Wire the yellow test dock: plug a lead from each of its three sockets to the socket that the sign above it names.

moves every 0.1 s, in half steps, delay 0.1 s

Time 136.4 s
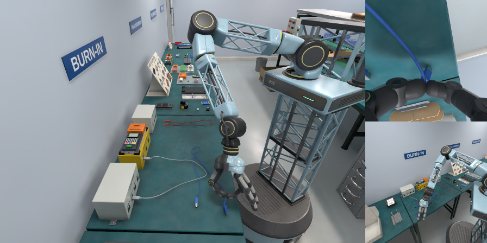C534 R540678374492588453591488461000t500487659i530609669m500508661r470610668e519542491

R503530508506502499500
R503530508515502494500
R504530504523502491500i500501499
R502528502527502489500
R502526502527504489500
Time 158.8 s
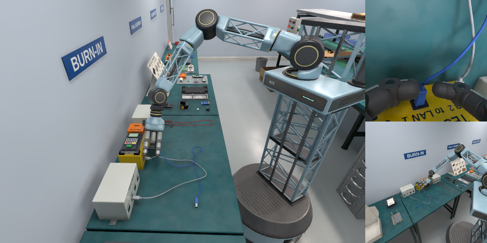C534 R457682454488591459508460409016t500479657i530624657m500518660r470624657e530544540

R546446467502490500500t500500501
R551454445504480498500t500501501
R546474435506470499500
R539488440508464499500t500501500
R534496448508462499500e485514474
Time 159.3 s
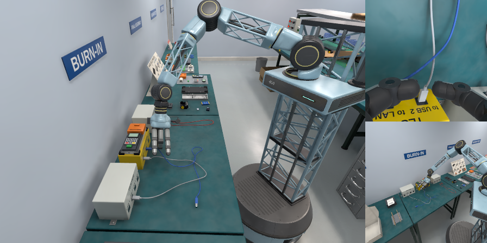C534 R468672443494592461523463410015t500480658i530624657m500518660r470625657e531533535

R534498448508462499500
R534500446508462499500
R535500444508460501500
R535500444508460501500
R536500446508462503500
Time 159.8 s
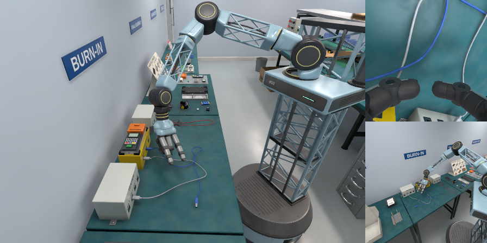C534 R477672429506594468553469421015t500480658i530624657m500518660r470625657e527535527

R536500448508462503500
R536498446506462503500
R534498446506462505500e487508454
R534500446506462505500
R536500446507462505500
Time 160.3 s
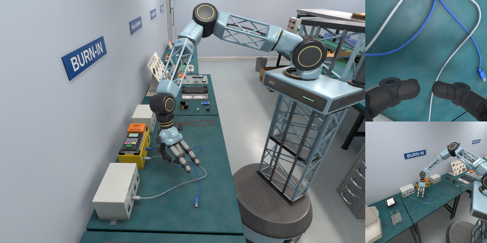C534 R486672416513596477577476441015t500480658i530624657m500518660r470625657e524536515

R536500446507462505500
R536498446505462507500
R536498446503462506500
R536498448503462506500e494502449
R536500446505460507500e494504447
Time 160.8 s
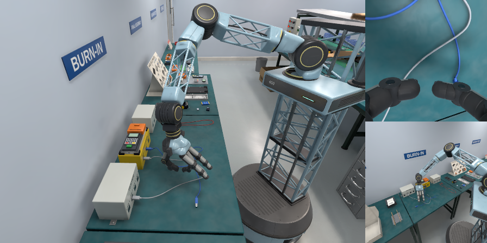C534 R495671403514598486594482470015t500480658i530624657m500518660r470625657e521536501

R539502444503462508500e496502445
R541504440503464508500e498500443
R545508439501470506500
R546512437502478504500
R540516446
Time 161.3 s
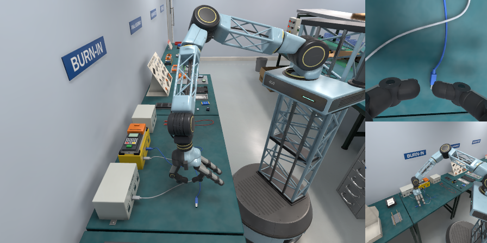C534 R505673388511599492599489500015t500480658i530624657m500518660r470625657e521537486

R531514457
R517508478
hold
hold
hold
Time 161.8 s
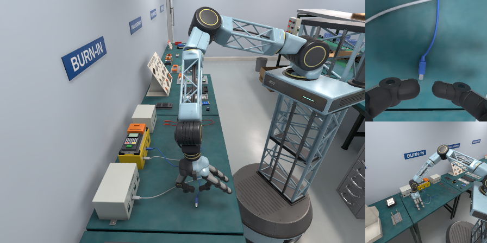C534 R511675381511599493599489502015t500480658i530624657m500518660r470625657e521538477

hold
R501524510508502501500
R502546518516506504500e500516464
R502558520520508504500
R502552516518508504500
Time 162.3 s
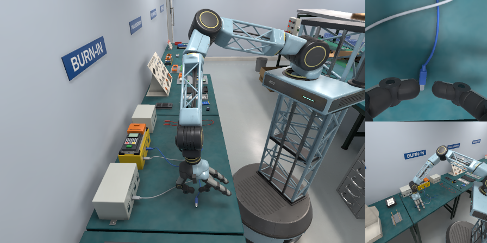C534 R511681383509600499600491499015t500480658i530624657m500518660r470625657e521539474

R501542512512504501500
R501532506
R500518502
R500506500
hold
